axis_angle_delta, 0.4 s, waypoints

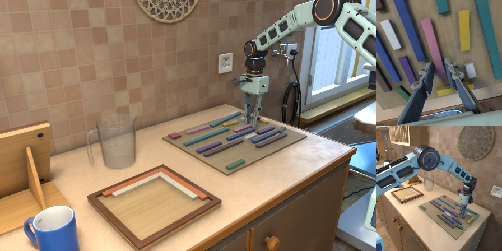R 599 -281 33, 0 0 -100, 98 -22 0, 26. Base. Camera 38 783 513, 59 -71 -39, -77 -64 -1

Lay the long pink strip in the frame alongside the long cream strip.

position: 0.0 0.0 0.5; rotation: 1.00 -0.04 -0.05 0.4; gripper: 1.3
